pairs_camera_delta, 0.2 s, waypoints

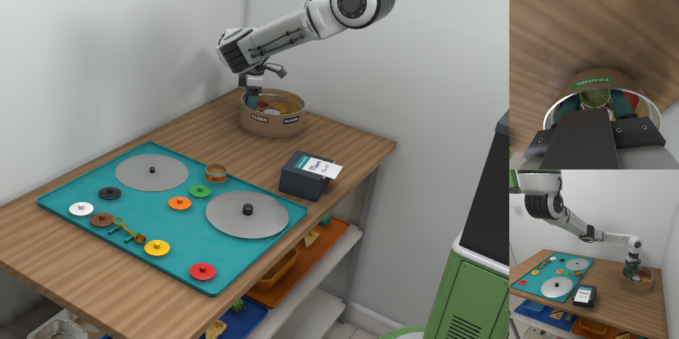R -13 -197 2008, -10 86 50, -8 -51 86, 55. Base. Camera 893, 10 -86 -50

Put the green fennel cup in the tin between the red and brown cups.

position x=-1 y=+7 z=+4 rotation rx=+0.1 ry=+0.0 rz=+0.0 grip=+15 | base forward=+0 left=+0 turn_left=+0.0
